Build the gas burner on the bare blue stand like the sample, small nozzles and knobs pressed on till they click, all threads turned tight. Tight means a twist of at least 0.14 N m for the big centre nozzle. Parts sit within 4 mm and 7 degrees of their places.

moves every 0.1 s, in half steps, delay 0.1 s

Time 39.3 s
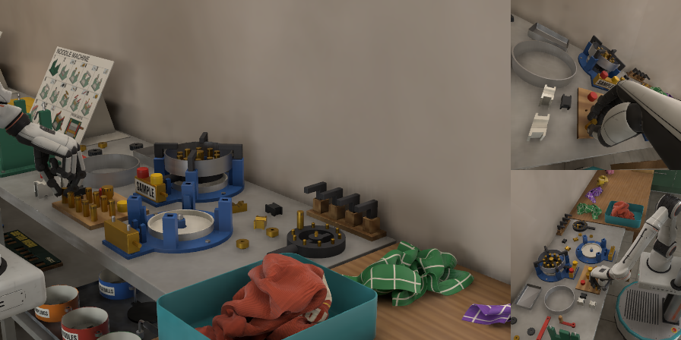C518 R372662720505600501598495522003t521554676i534581678m509576677r486558583l470558575e347533626

R513426494t502514496i497490497r499502498
R526420489500504500500
R558442479500510500500t502516495i497489496m500495497r500502499
R590472468500516500500r500502499
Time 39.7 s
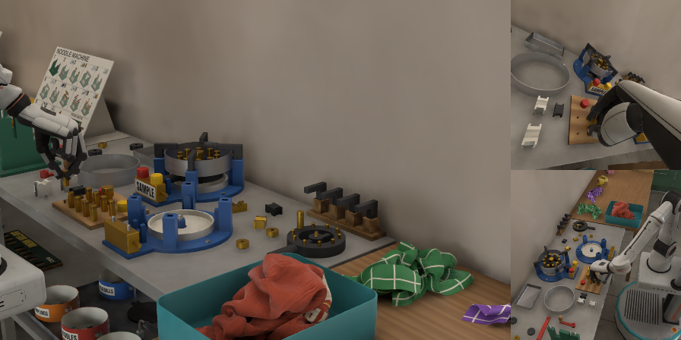C518 R376647718505600502598495520003t521554676i534581679m509576677r486560580l469559573e349531616

R606490462500518500500
R606490462500518500500
R606490462500518497500
R605490465500518497500
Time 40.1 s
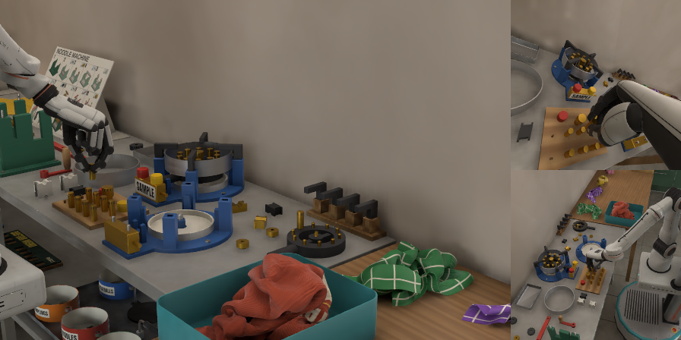C518 R398644711504600501600496507003t521554676i534581678m509576677r486561579l469559572e352531613

R604490464500518497500
R606492462499518496500
R606492462499520496500
R606492462500520497500
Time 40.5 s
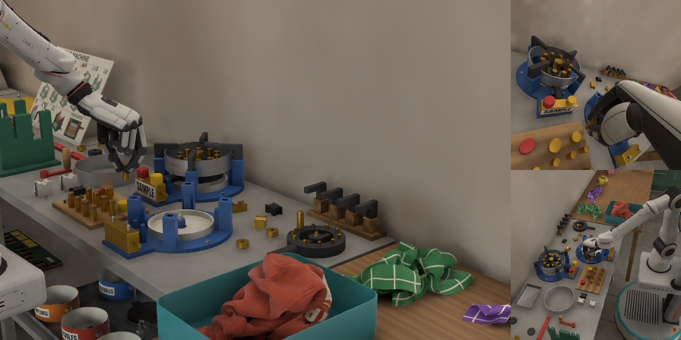C518 R421642704504600501600496494003t521554676i534581678m509576677r486561579l469559572e354531614

R606492462500518497500
R606494462499518496500
R606498462499518496500
R604500464499518496500
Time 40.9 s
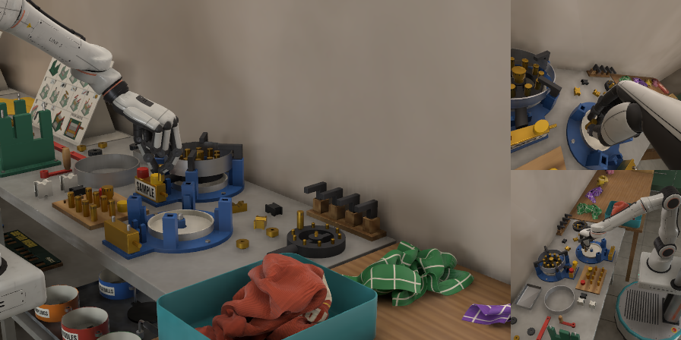C518 R441641697504600500598496482003t521554676i534581678m509576677r486561579l469559572e358532617

R606500462500518497500
R607500464500520497500m500496499
R607498464499518496500
R604500464499518496500
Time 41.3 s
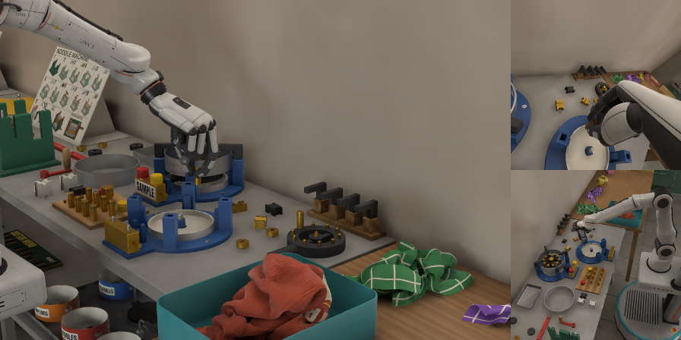C518 R466641689504600500594496467003t521554676i534581678m509576677r486561579l469559572e370535624

R606500462501518494500
R606500462502518496500
R606502462500518497500
R604504464499518496500
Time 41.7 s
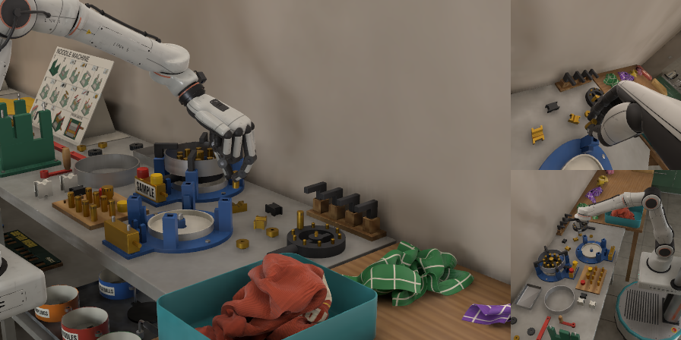C518 R489640681505600500589496455003t521554676i534581678m509576678r486561579l469559572e382541629

R604508464499518496500
R602508465500518497500
R602510465500518497500
R604512464499518496500
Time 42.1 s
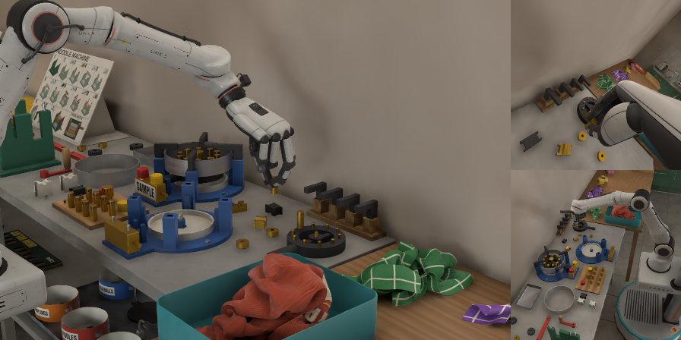C518 R508642675505600499584495445003t521554676i534581678m509576678r486561579l469559572e393547633

R601512463499518496500
R593512466500516497500
R569518476500512497500
R538524488
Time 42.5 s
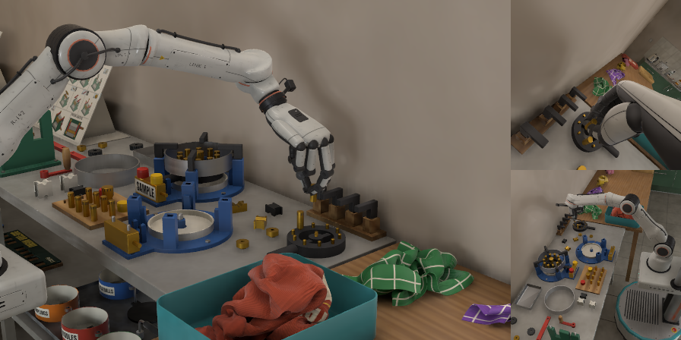C518 R530644667505600498576495435003t521554676i534581678m509576678r486561579l469559572e409562636

R514516495499502496500
R502506499
R498502501
hold
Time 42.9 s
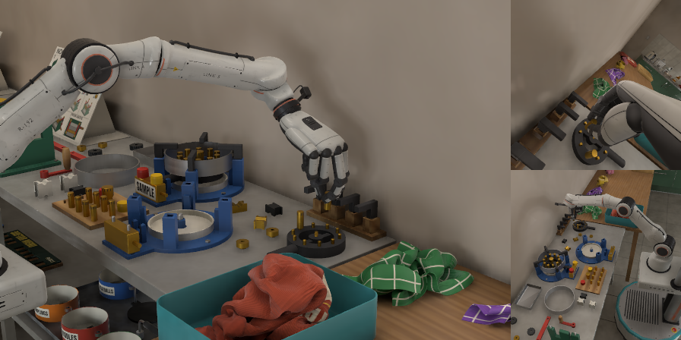C518 R536648665506600498574494433003t521554676i534581678m509576678r486561579l469559572e414567637

hold
hold
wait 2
R497498500
R496498501i498488495
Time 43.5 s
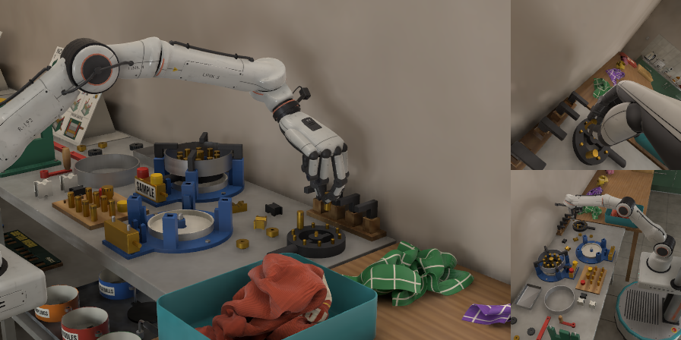C518 R536648666507600498574494433003t521554676i534581678m509576678r486561579l469559572e413567637

hold
hold
hold
R496514498498500497500
